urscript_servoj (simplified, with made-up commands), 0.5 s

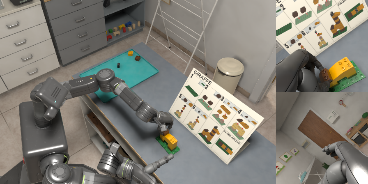R joints 76 19 13 133 -20 -101 77, 451 -447 423, 99 -11 6, -12 -99 10, 96, tips 15 -12 123, 21 106 124, 4 106 125, -13 107 122, -28 104 102. L joints 108 -3 -85 71 59 -90 88, 599 -109 91, 1 -10 -99, -97 -24 1, 15, tips 15 -26 124, 15 -67 125, 7 -45 63, -10 -43 56, -22 -42 51. Torso joints 160. Base. Camera 220 -716 1174, 24 62 -75, 94 -35 0
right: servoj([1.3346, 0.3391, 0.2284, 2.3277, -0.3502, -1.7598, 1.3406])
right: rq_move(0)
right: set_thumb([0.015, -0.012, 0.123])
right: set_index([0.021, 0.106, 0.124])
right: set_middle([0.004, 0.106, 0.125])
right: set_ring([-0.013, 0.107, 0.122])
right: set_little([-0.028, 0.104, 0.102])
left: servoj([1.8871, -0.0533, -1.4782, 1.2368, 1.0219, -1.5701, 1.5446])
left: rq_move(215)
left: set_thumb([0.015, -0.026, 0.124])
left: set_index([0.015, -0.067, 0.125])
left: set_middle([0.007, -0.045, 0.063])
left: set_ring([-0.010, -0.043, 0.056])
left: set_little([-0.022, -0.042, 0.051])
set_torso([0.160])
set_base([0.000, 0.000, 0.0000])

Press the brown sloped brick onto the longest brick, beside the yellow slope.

right: servoj([1.3371, 0.3392, 0.2268, 2.3289, -0.3510, -1.7625, 1.3398])
left: servoj([1.9085, -0.1176, -1.4962, 1.1394, 1.0429, -1.6191, 1.4576])
left: rq_move(255)
left: set_thumb([0.015, -0.040, 0.121])
left: set_index([0.017, -0.055, 0.122])
left: set_ring([-0.011, -0.043, 0.055])
left: set_little([-0.021, -0.041, 0.052])
set_base([0.000, 0.000, -0.0001])
